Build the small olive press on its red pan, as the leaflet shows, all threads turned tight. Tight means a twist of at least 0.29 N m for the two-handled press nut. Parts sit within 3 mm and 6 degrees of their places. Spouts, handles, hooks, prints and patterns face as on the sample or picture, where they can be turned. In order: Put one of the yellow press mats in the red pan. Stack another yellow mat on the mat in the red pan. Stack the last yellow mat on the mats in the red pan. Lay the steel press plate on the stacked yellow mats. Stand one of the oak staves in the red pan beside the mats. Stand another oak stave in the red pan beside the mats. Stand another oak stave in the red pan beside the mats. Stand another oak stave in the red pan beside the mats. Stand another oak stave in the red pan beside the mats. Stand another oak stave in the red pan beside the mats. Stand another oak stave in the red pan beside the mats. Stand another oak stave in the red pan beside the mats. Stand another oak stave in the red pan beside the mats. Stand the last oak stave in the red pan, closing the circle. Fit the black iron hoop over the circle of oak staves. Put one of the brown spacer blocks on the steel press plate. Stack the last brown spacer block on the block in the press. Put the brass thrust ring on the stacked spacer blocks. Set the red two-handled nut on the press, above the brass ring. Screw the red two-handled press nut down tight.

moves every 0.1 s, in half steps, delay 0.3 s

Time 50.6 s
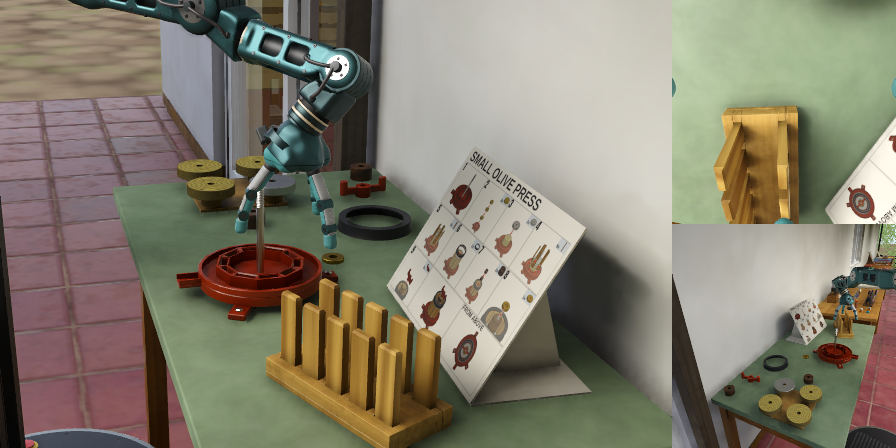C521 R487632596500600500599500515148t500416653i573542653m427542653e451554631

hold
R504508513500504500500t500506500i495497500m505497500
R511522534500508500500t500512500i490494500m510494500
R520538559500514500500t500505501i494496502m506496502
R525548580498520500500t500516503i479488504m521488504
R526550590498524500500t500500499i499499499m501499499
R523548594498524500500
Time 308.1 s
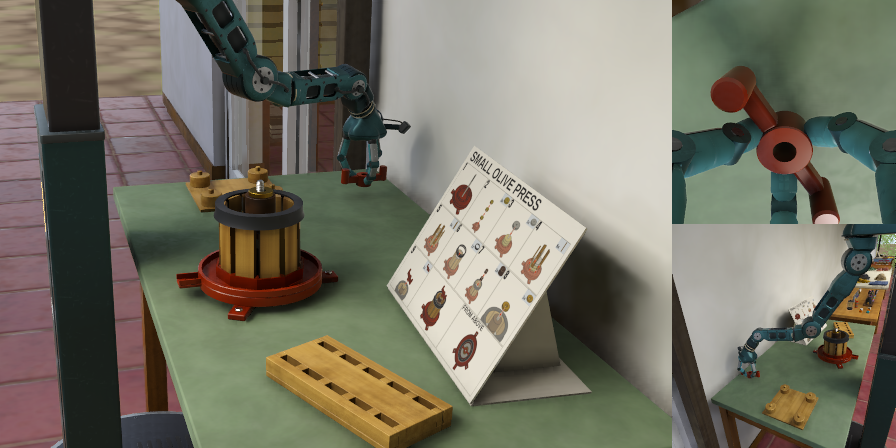C521 R518671784500600500442500419027t500478652i521512652m483510651e458603728

R498478499e500476500
R500492500
hold
hold
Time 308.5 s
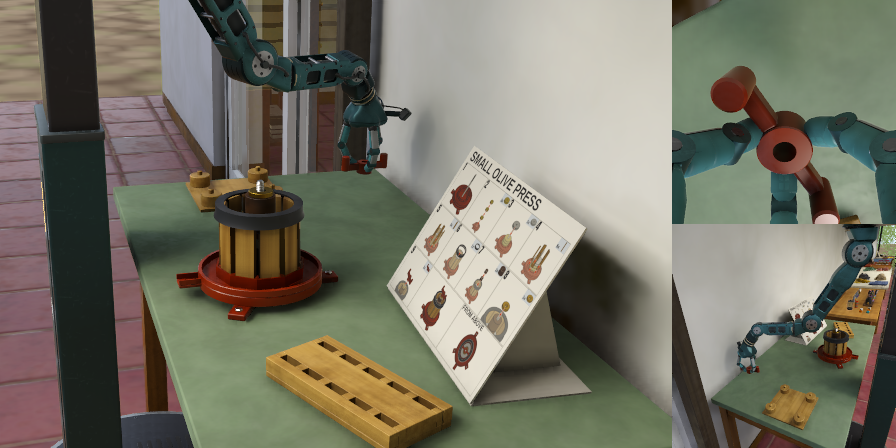C521 R518663784500600500442500419027t500478652i521512652m483510651e458595728

hold
R497496495
R493490477500504500500
R486484453500510500500
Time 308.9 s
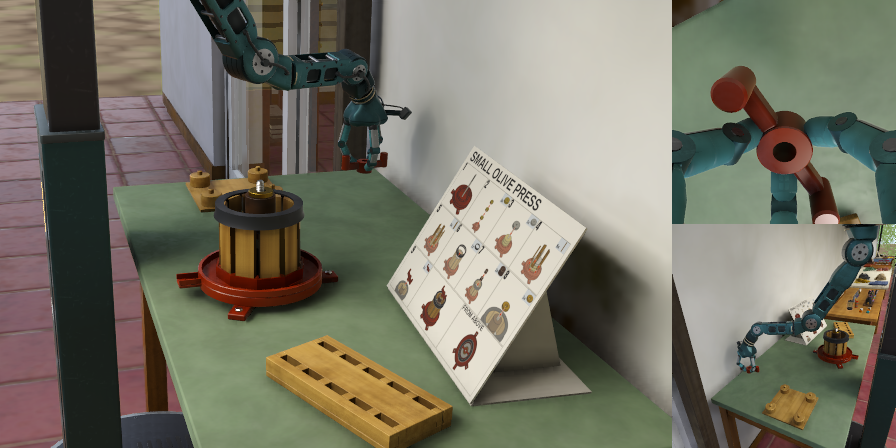C521 R518663784500600500442500419027t500478652i521512652m483510651e458594728

R480478428502516501500
R473474411502518501500
R470470401500520500500
R471468399500522500500
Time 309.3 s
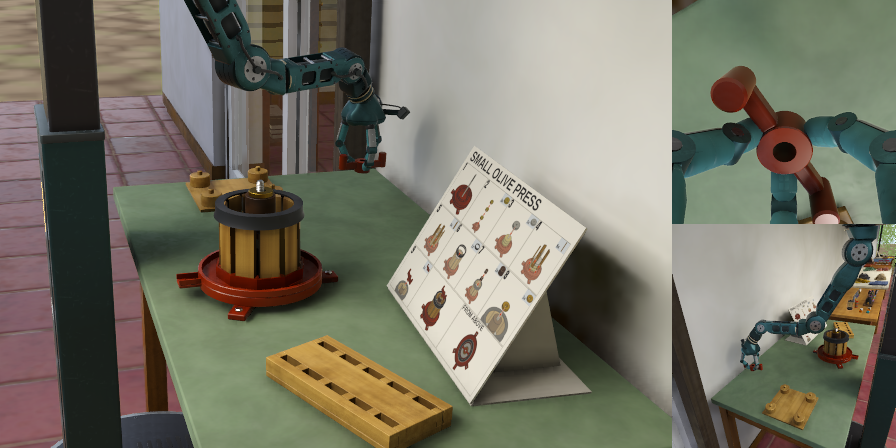C521 R516661777500600500438500422027t500478652i520512652m483510651e454597724

R470468401500522500500
R467470403499522502500t500533480m531482477
R467470403497520501500
R467468403497520501500
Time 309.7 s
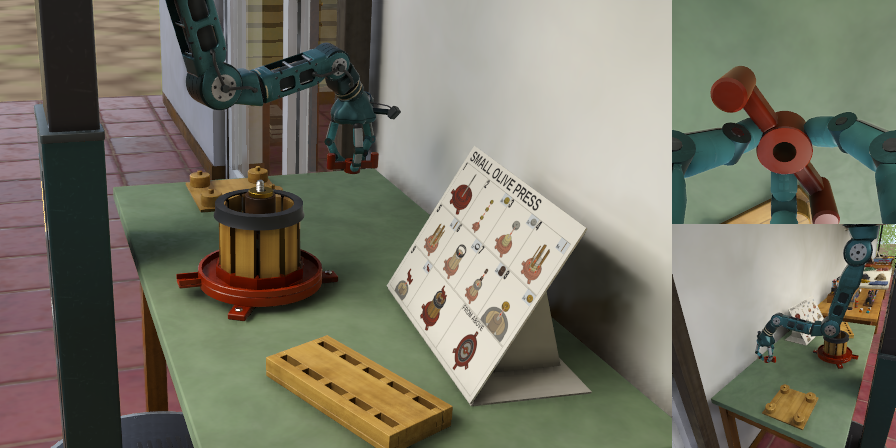C521 R510654755500600501426501433027t500478652i521512652m483510651e442603711

R467466403499522502500
R467466403500522500500
R465468402498522499500
R465468404497524501500
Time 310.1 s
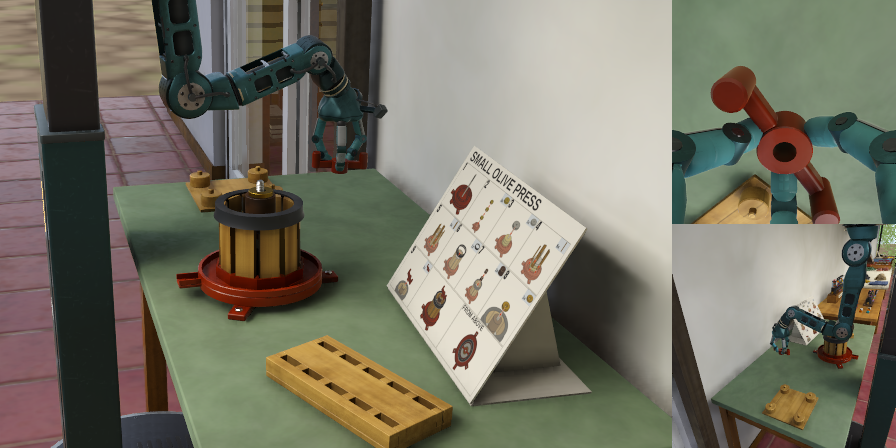C521 R503648734500600501416501445027t500478652i521512652m483510651e429606702

R464466406497524501500
R464466406497524501500
R465466404497524501500
R465466404497524501500
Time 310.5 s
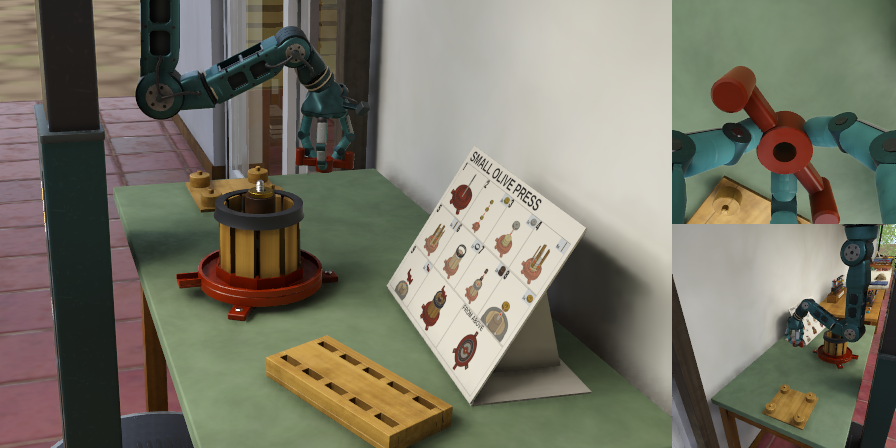C521 R495641713500600502408501461027t500478652i521512652m483510651e418605699

R462466405499524502500
R460466404499524502500
R460464404498524499500
R460464406496524499500
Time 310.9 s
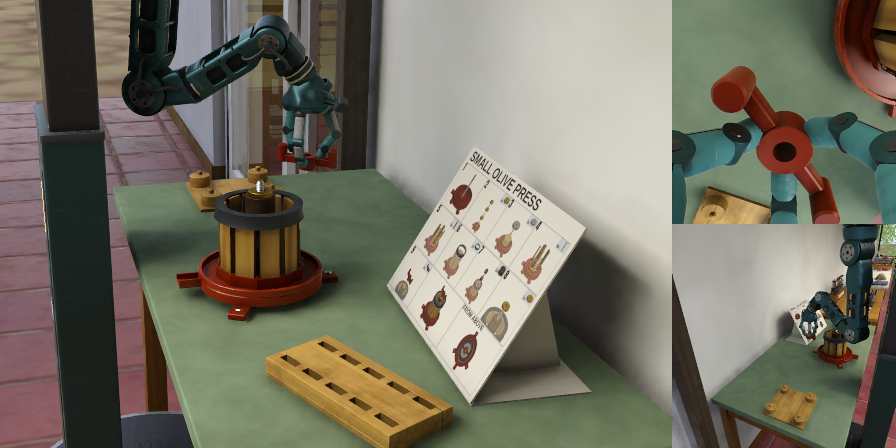C521 R487633692500600501402500478027t500478652i521512652m483510651e412605702

R460466406497524501500
R460470411497524501500m531482479
R471476429497518501500
R480482453499512502500
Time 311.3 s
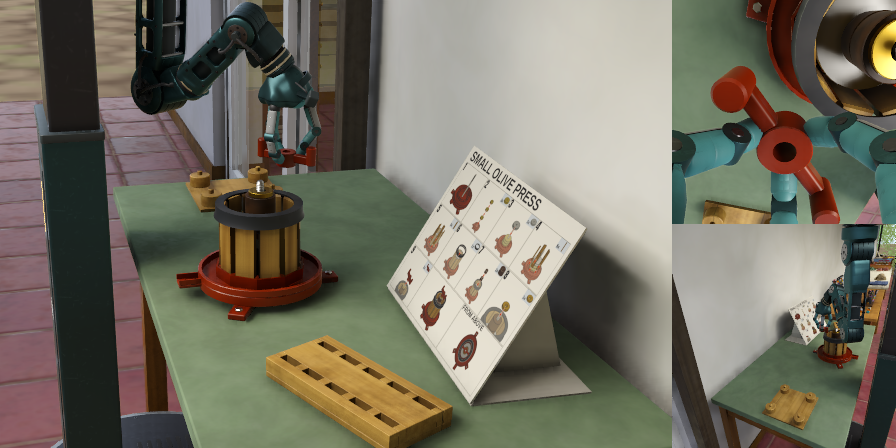C521 R478626672501600501400501497027t500478652i521512652m483510651e416605706

R491490476
hold
R500498500
R500498500498500499500
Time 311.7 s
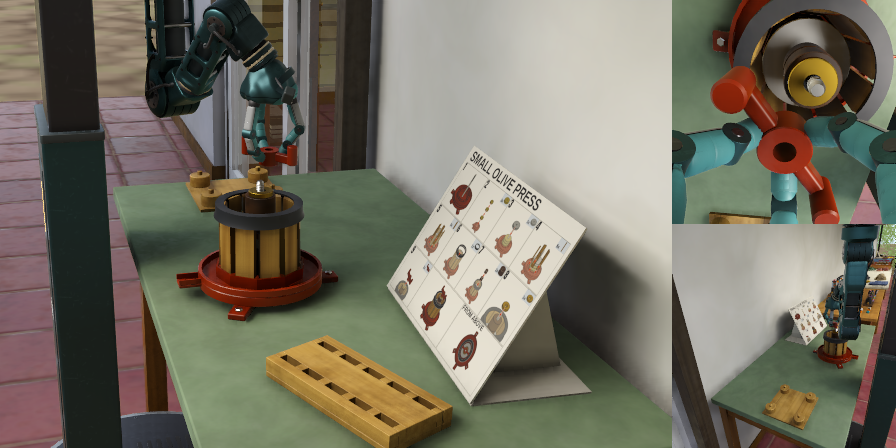C521 R472621658500600501400500509027t500478652i521512652m483510651e423606701

hold
hold
hold
hold
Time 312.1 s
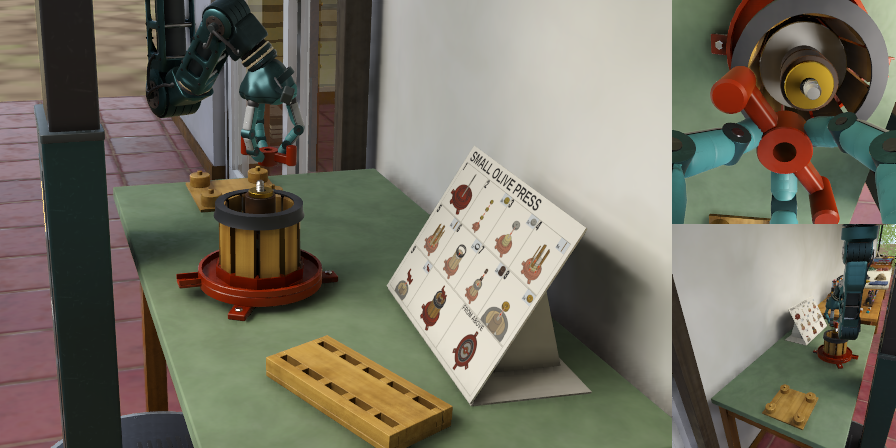C521 R472621658500600500400500509027t500478652i521512652m483510651e423606701

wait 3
R490504480498504499500
R482508460498506499500
R485514463498506499500
R492520478
R496520492
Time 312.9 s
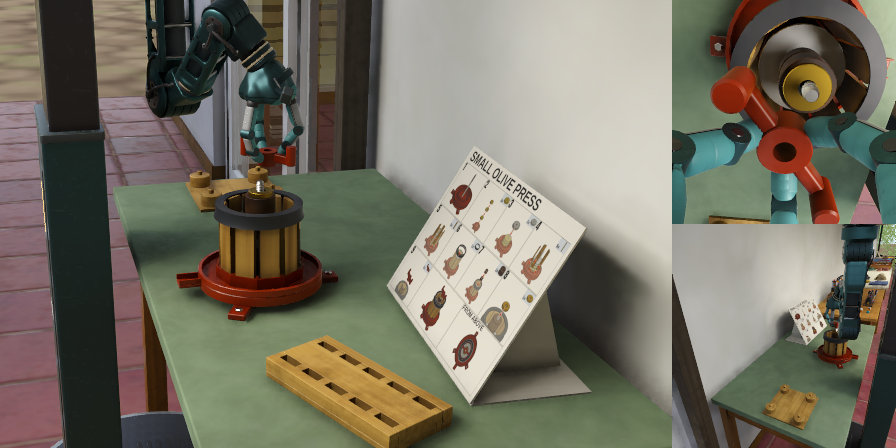C521 R471622656500600499401501510027t500478652i521512652m483510651e423606701

R498516499
R497514501
R500510500498504499500
R500504500500512500500
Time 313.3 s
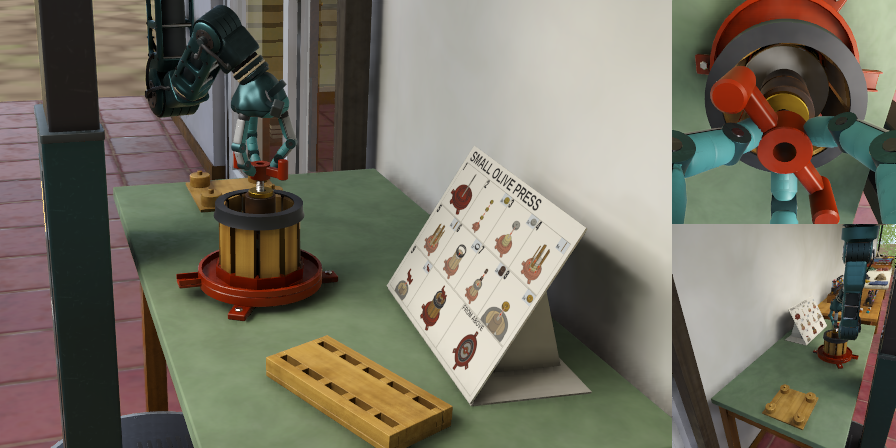C521 R469626651501600499401501513027t500478652i521512652m483510651e423606701

R499500502500522500500
R500500500500530500500
R500500500500534500500
R500500500500530500500t500533479m530482479
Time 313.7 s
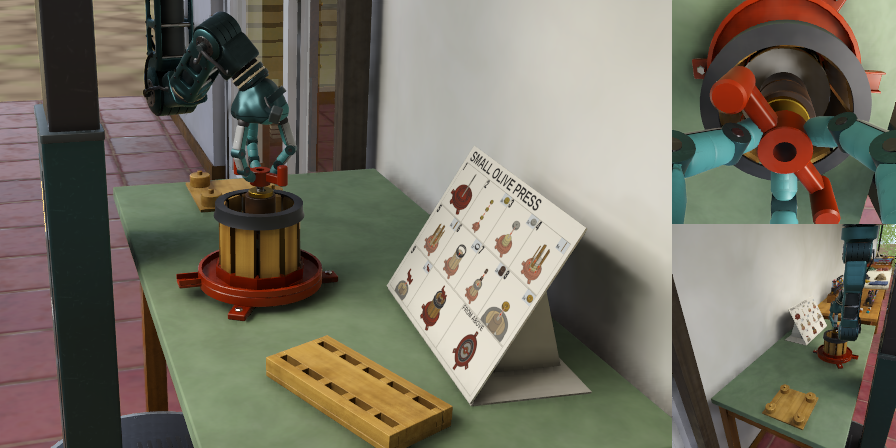C521 R469628651501600498401501517027t500478652i520512652m483510651e422606703

R500500500498520499500
R500500500498510499500
hold
hold
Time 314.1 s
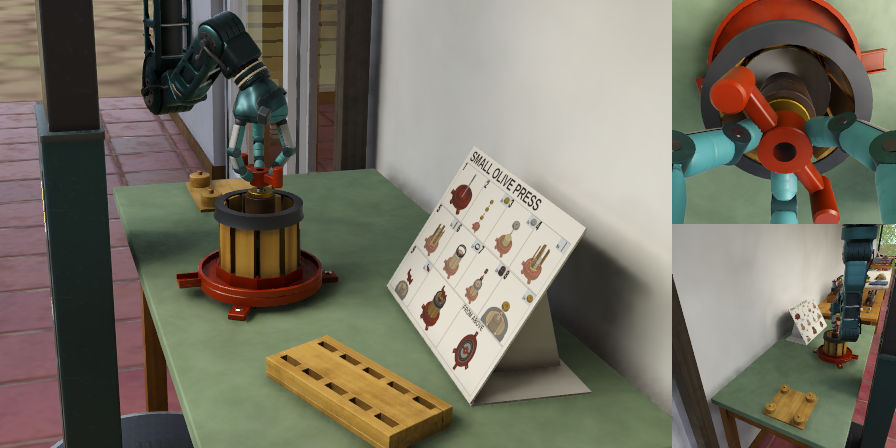C521 R469629651501600498408501539027t500478652i520512652m483510651e420605705

R500502500t500520490i472484482m519488489
Rt500509496i489493495m509495496
Rt500499500i500500501m500500501
Rt500499500i501500500m499501500
Rt500499500i501501500m499501500
Rt500499499i501501499m498501499
Rt500495500i504502500m494504500
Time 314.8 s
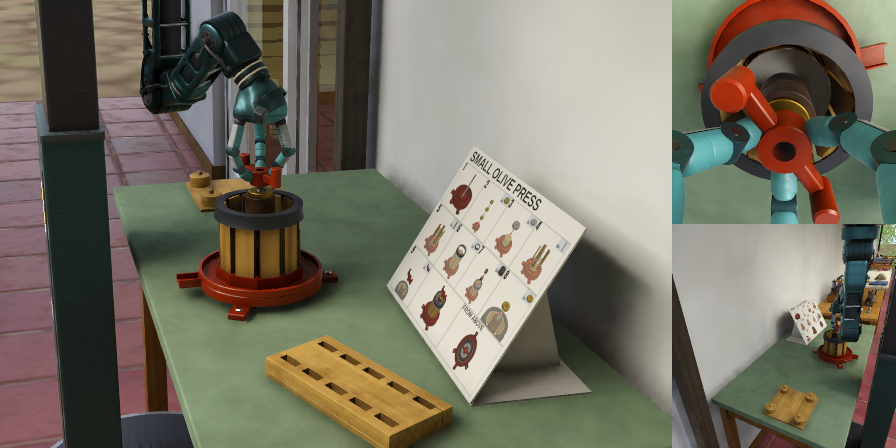C521 R469628651501600497410502543031t500476652i522513653m482511652e420605706

Rt500488500i510506500m487508500
Rt500481501i514508500m484509501
Rt500481501i516509500m483510501
R519498494502500501500t500482500i516509500m484509500
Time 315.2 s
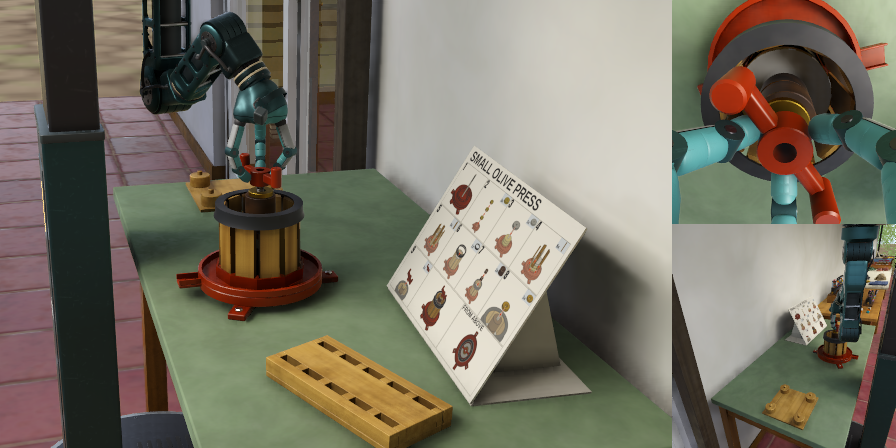C521 R469629651501600497410502543038t500472652i525514652m478513652e420605706

R554494478t500483500i516509500m484509500
R573492459t500483500i516509500m483510500
R568494443502500501500t500485500i516509500m483510500
R546494431t500484500i516509500m484509500
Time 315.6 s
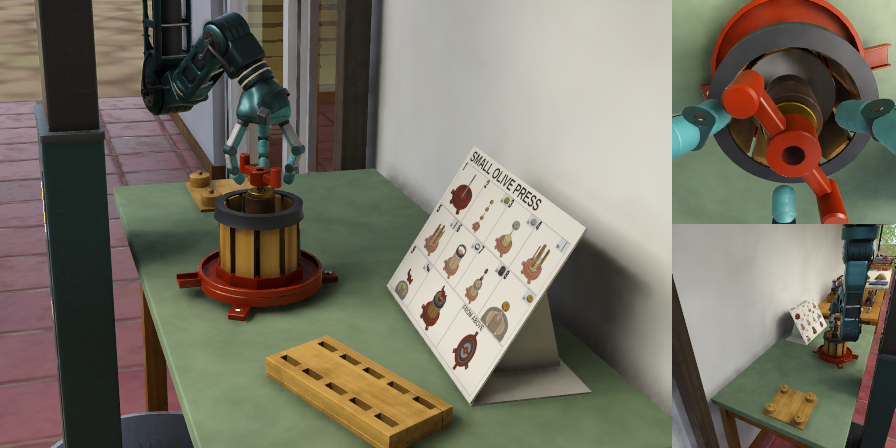C521 R472629650500600498410501543083t500449653i543525653m458524652e421606704

R524494428t500484500i512507500m488507500
R502494431t500486500i510506500m490506500
R486492436501500498500i509505499m491505499
R477494444t500496500
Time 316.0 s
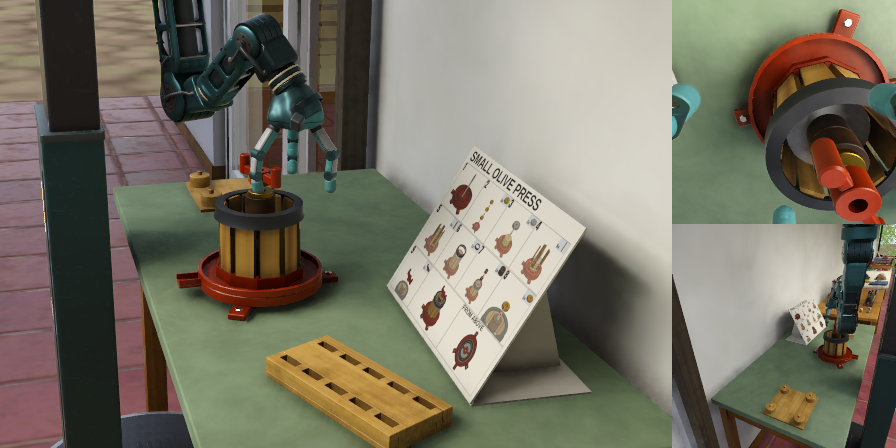C521 R485627637500600500410500543127t500429653i562536653m438536653e432605690

R475498454t500497500
R467500459t500497499
R448500461t500499500m500500501
R426500475
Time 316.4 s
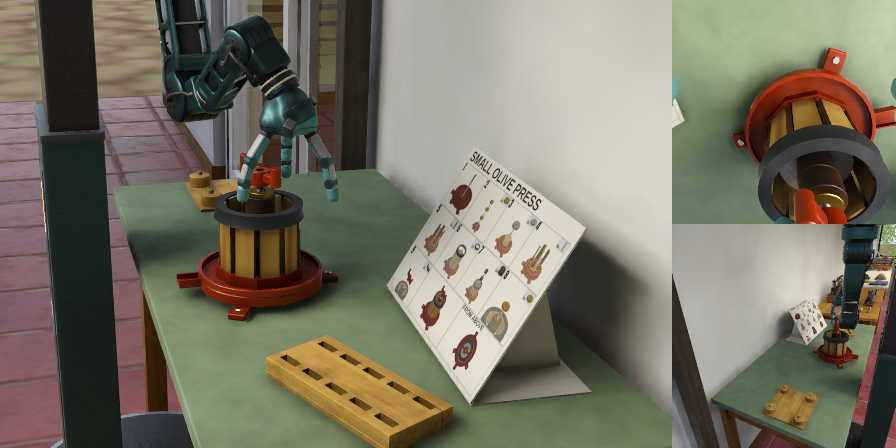C521 R481626623500600500410500543148t500417653i572542652m428541652e436603680

R408500503
R413502540
R437502576
R476500595
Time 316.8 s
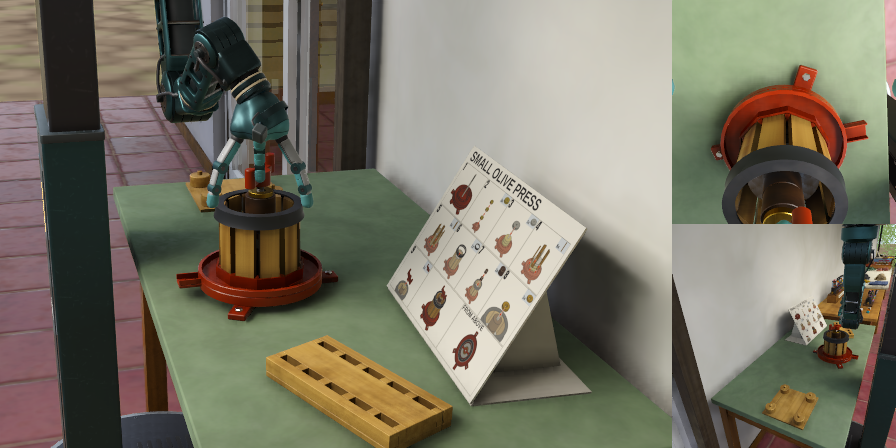C521 R469626617501600500410501543148t500415653i573542652m426543652e433602677

R521500600501500503500
R560502579m498501499
R588502546m497502499
R596502503
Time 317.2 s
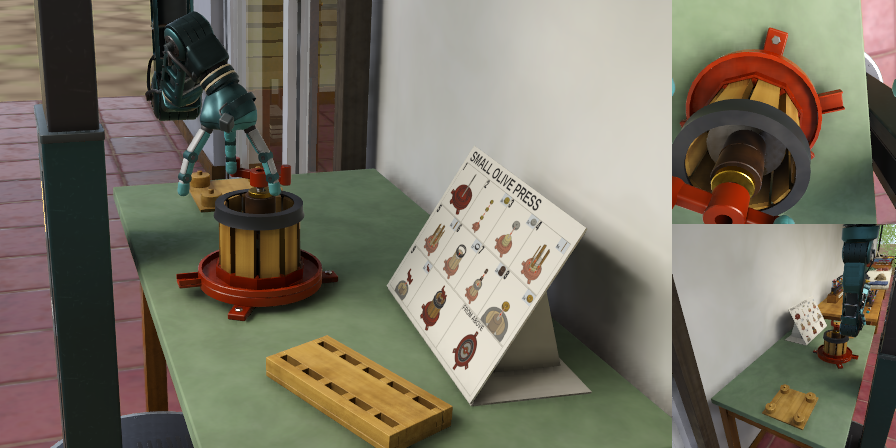C521 R458626633501600499410501543148t500415653i573542652m429541654e426605692

R590502459m497502499
R565500425m499501499
R528500404
R484500404
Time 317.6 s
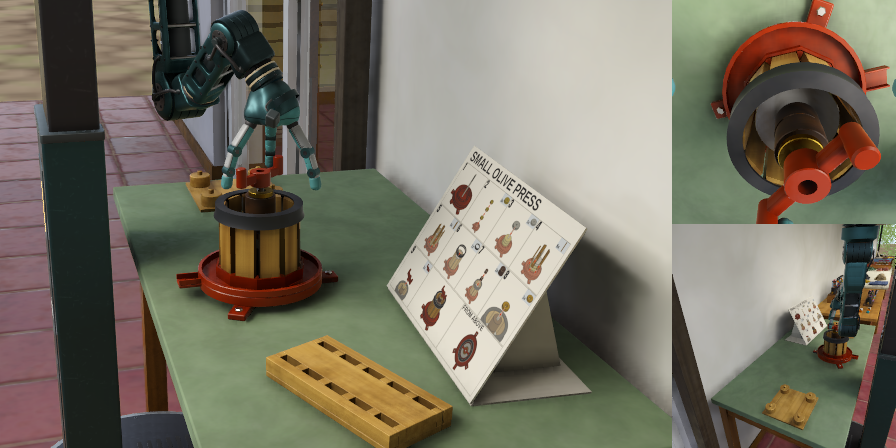C521 R477627640499600500409499542148t500415653i573542652m426542653e428605694

R440500421m502499500
R412500454m503498501
R398500495
R409500539m503498501
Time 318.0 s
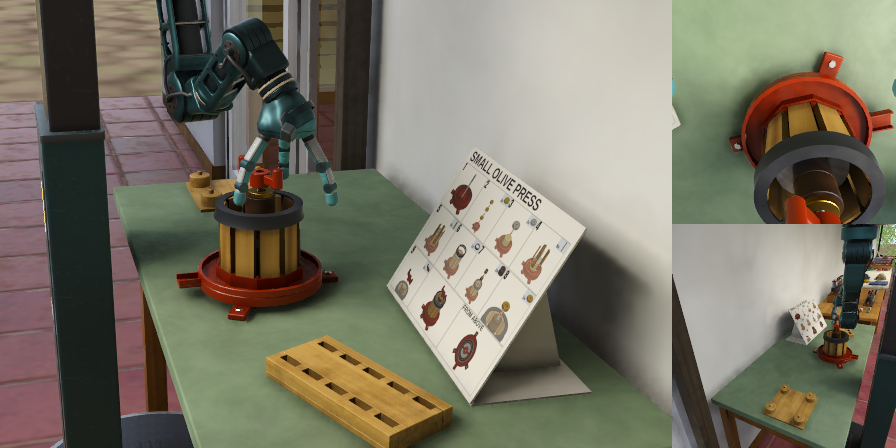C521 R479627621500600501410499543148t500415653i573542652m424544651e436602679

R435500575m502499501
R474502595
R517502599m498501500
R557502580m497502499
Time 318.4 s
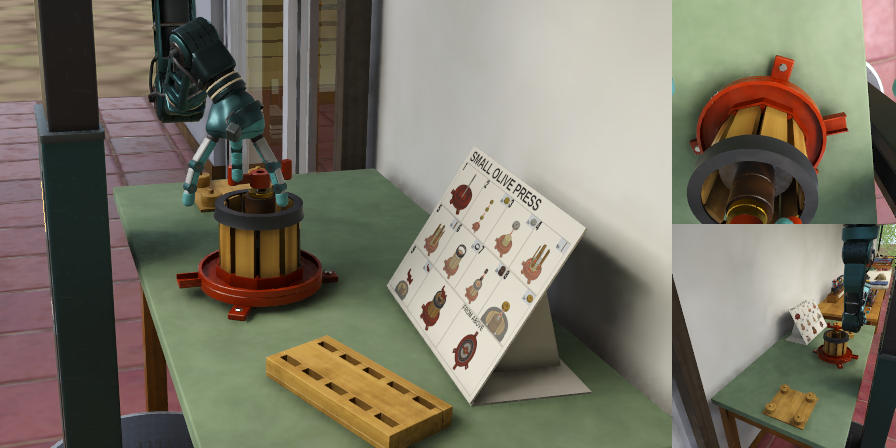C521 R460627622501600500410501543148t500415653i573542652m429541653e429604682

R587502548m496502499
R597500505
R593500462m497502499
R567502427
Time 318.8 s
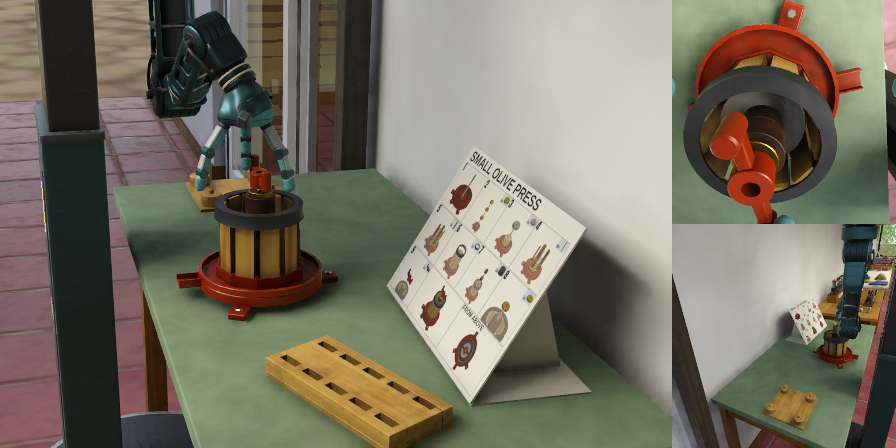C521 R466627641500600500410500543148t500415653i573542652m429541653e425606698

R530500405
R484500404
R443500418m502499500
R415500452
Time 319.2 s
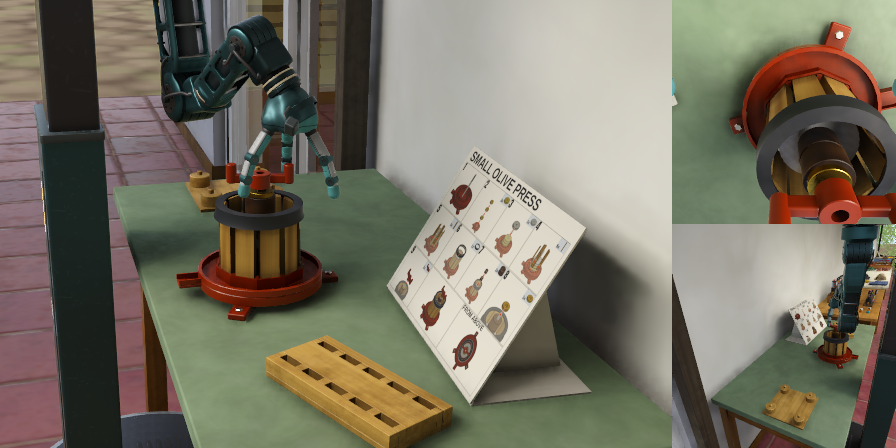C521 R482628634499600500409499543148t500415653i573542652m425543652e433604687

R399500493m503498501
R408500536
R433500573m502499501
R473502594
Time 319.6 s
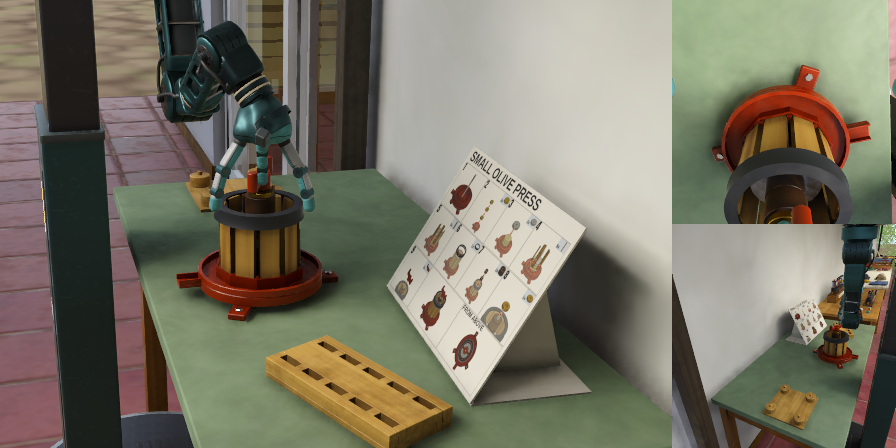C521 R469628617500600500410500543148t500415653i573542652m426543652e434602677

R515502600
R555502582m498501499
R585502550m497502499
R597502507
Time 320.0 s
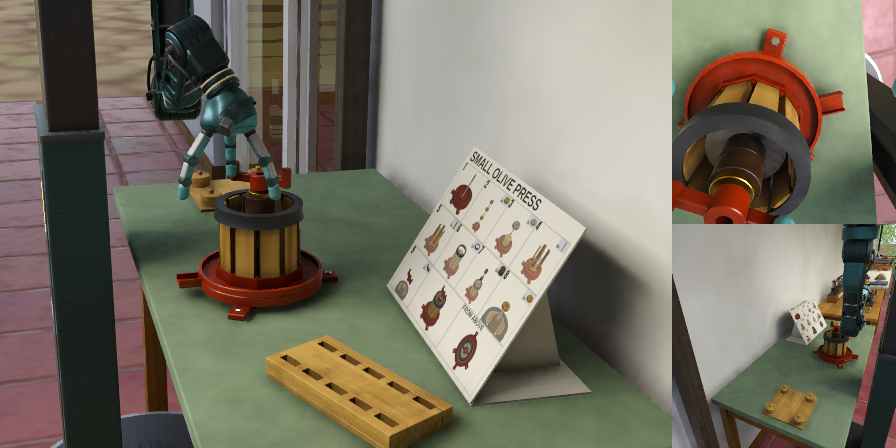C521 R458628630501600500410501543148t500415653i573542652m429541653e426605692

R594500464m497502499
R570500429
R534500406
R486500403
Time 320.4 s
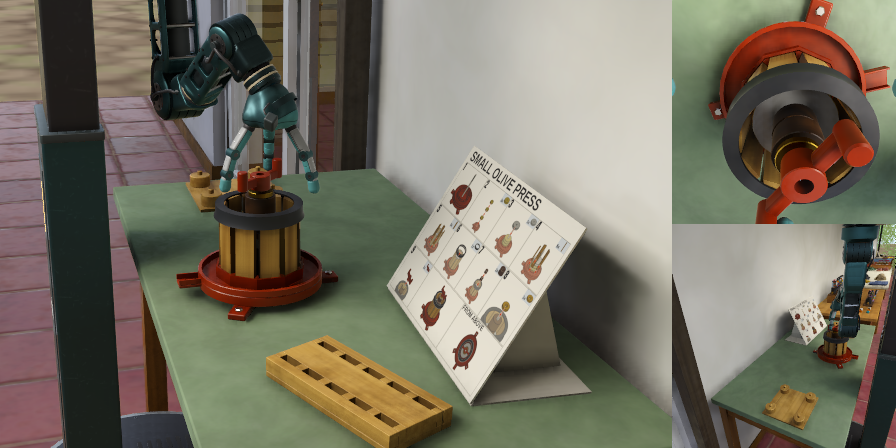C521 R476628641499600500409499543148t500415653i573542652m427542653e427606695

R444500416
R415500450m502499501
R399500491m503498501
R408500535
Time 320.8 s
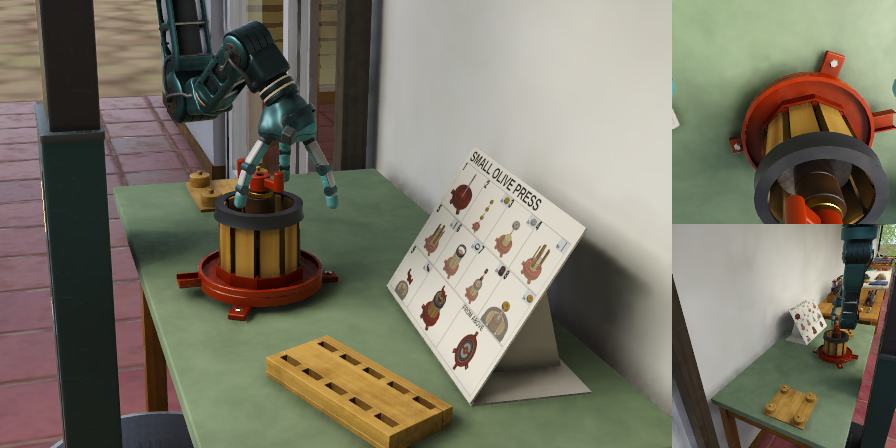C521 R480628621500600501410499543148t500415653i573542652m424544651e436603680

R431500572m502499501
R469502593
R511502599
R552502583
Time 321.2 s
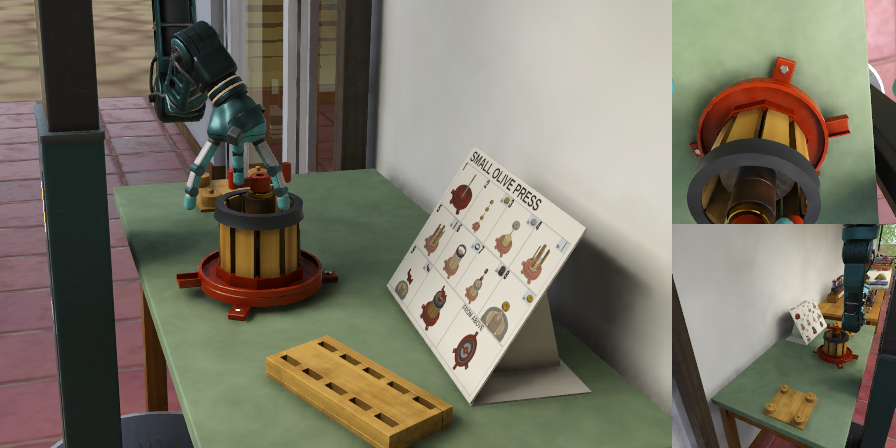C521 R460628622501600500410501543148t500415653i573542652m428542653e429604682

R583502553m497502499
R595502511
R594502466m497502499
R573500434m498501499
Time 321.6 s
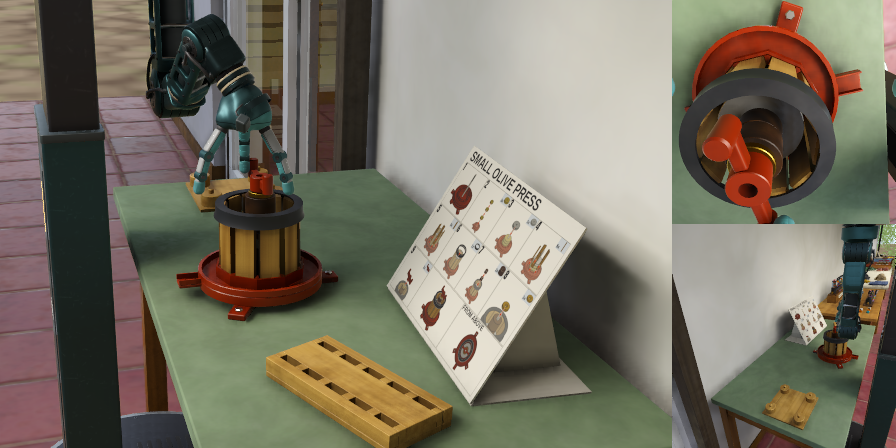C521 R465629641500600500410500543148t500415653i573542652m429541654e425606699

R538500420
R503500421
R480498434m502499500
R468498451
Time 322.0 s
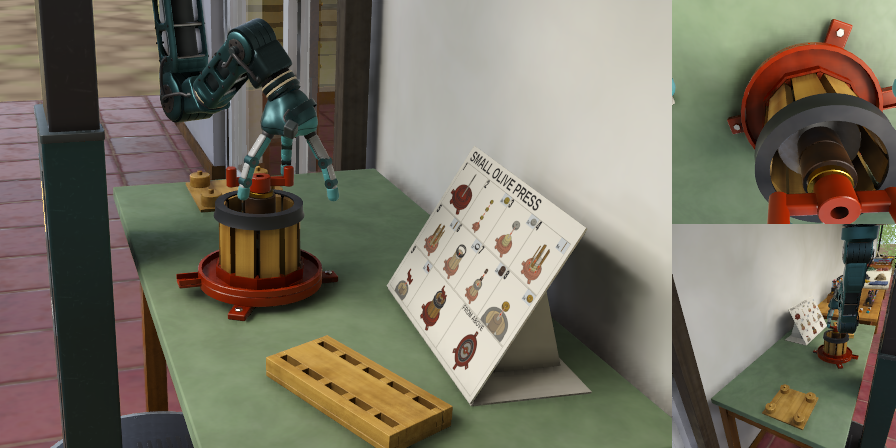C521 R482629635499600500409499543148t500415653i573542652m426543652e433605688

R465500467m503498501
R473500480m504498502
R484500490m506497503
R489498494m507496504
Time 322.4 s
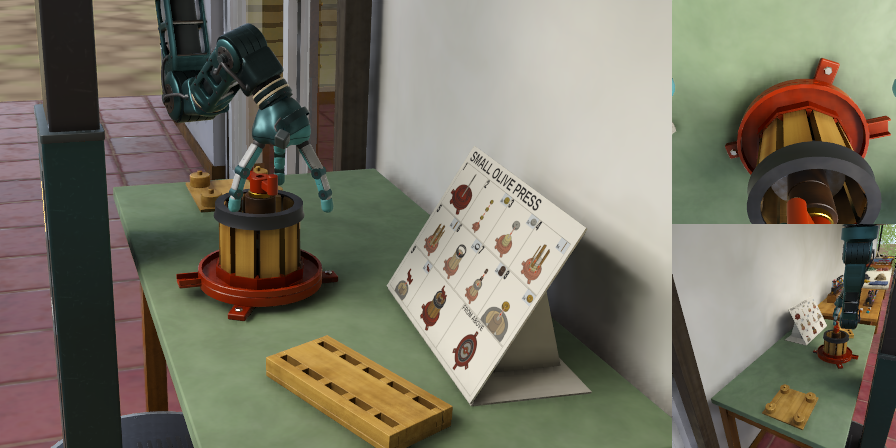C521 R479629620500600501410500543148t500415653i573542652m423544650e436602679

Rm509495504
Rm510494505
R497494497m511494505
R507482498m512493505
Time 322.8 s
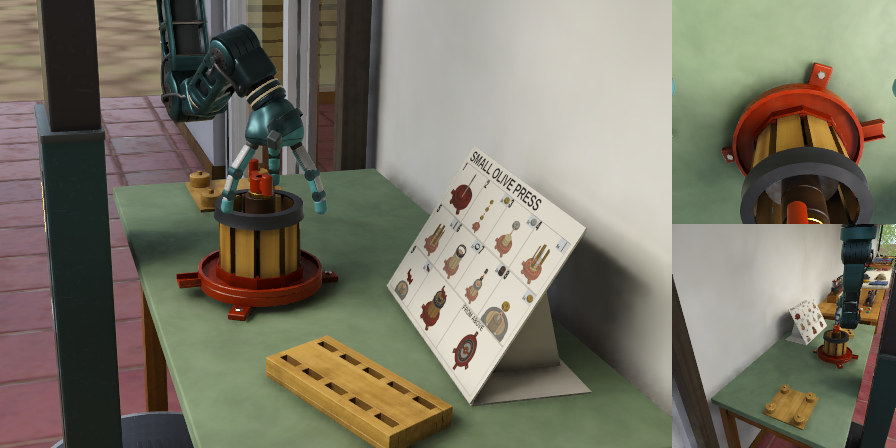C521 R477629619500600500410500544148t500415653i573542652m422545650e435602678

R508466507m512493505
R502454524
R495450547
R492450567m498501499
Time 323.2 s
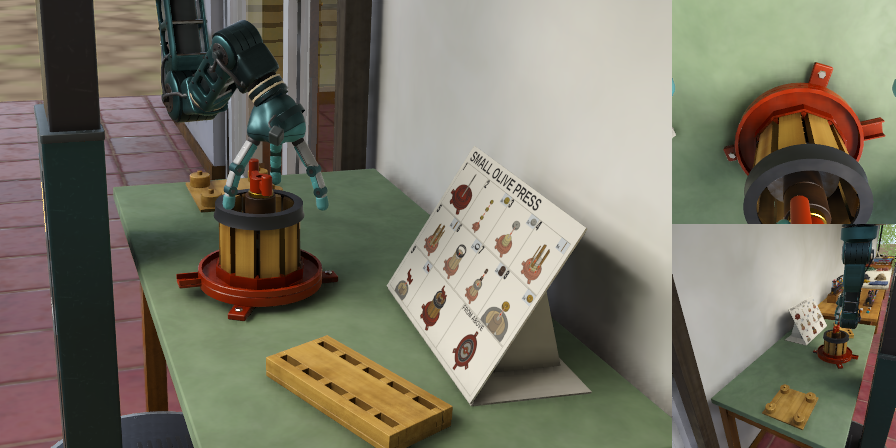C521 R478626619500600500410500544148t500415653i573542652m429541653e435602678

R491456577m494504498
R491458577m493504497
R494464563
R495476545
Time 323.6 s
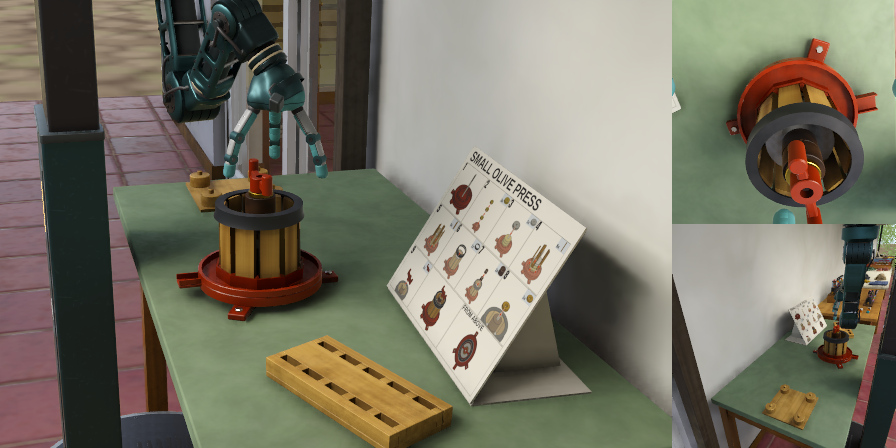C521 R477616630500600499410500543147t500415653i573542652m434538655e436602679

R497486527
R498494512
hold
hold
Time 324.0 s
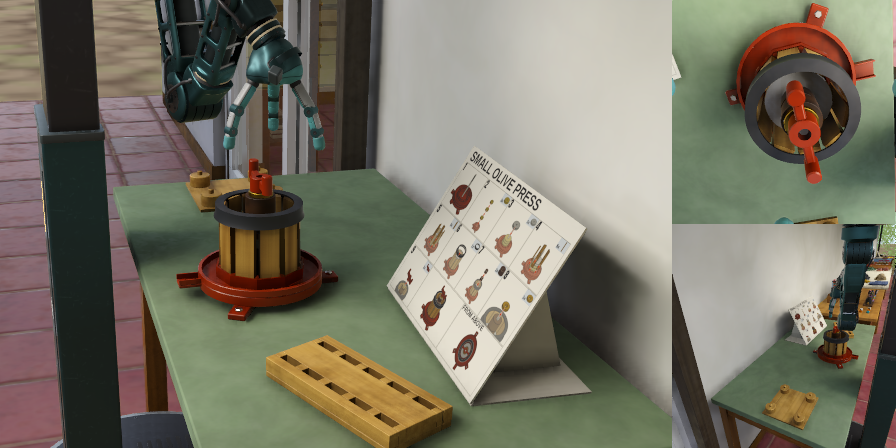C521 R475609642500600499410500543148t500415653i573542652m428542652e436603683

hold
B496500500
B485500500
B470500500
B457500501
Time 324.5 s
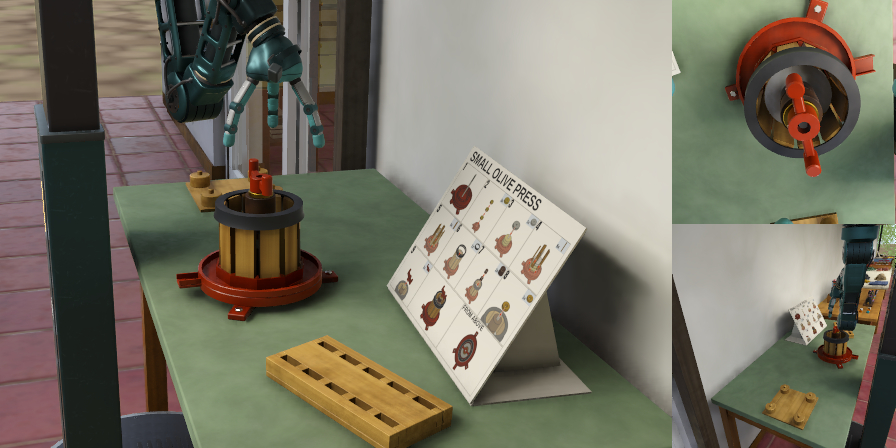C521 R475609643500600500410500543148t500415653i573542652m427542652e436603683

B448500501
B445500501
B447500501
B455500501
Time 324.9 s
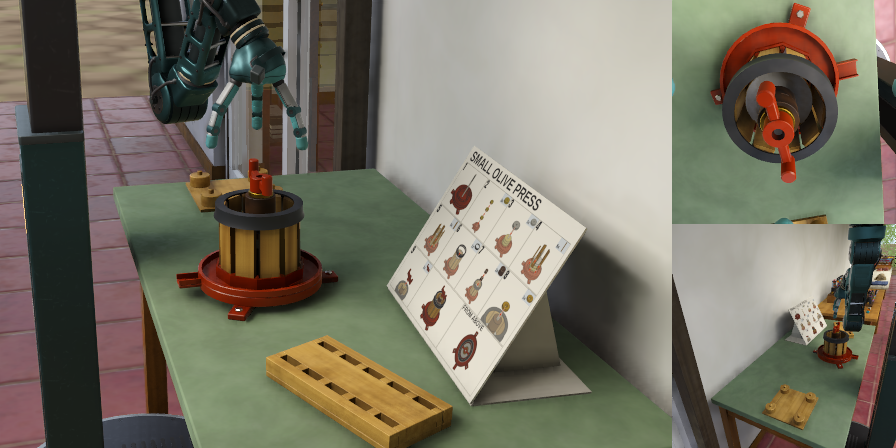C521 R465609639499600500410499543148t500415653i573542652m427542652e425603679

B467500501
B482500501
hold
hold
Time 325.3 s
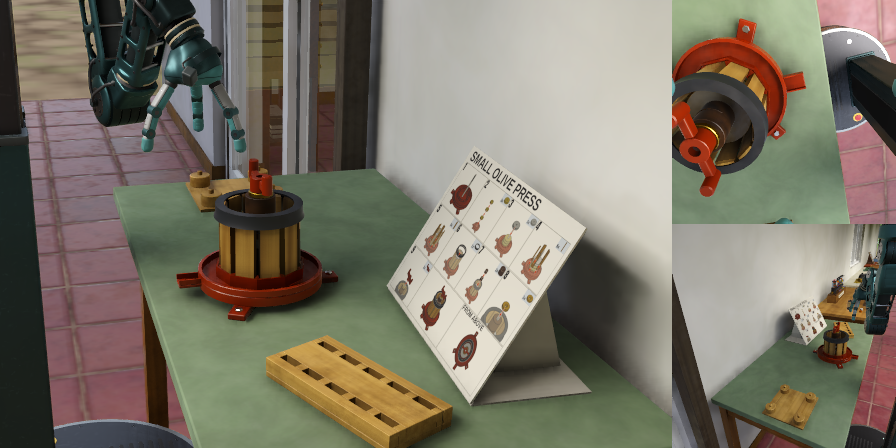C521 R442609631500600500410500543148t500415653i573542652m427542652e403603672

hold
hold
hold
hold
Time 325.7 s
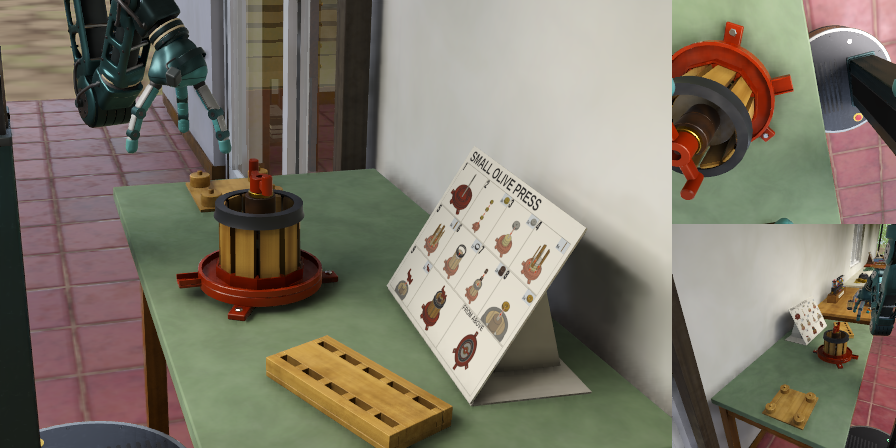C521 R438609630500600500409500542148t500415653i573542652m427542652e399603670

hold
hold
hold
R513508523500492500500
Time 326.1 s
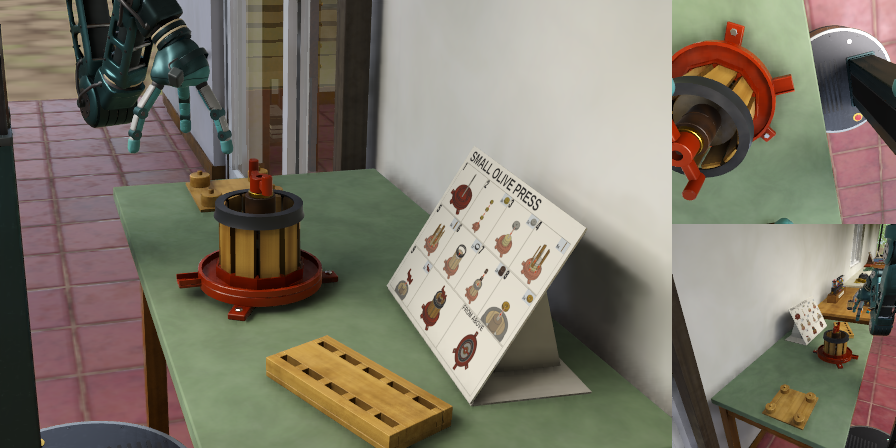C521 R438609630500600500409500542148t500415653i573542652m427542652e399603670

R524516548500482500500
R533524570500474500500
R541530586500468500500
R542530593501466498500
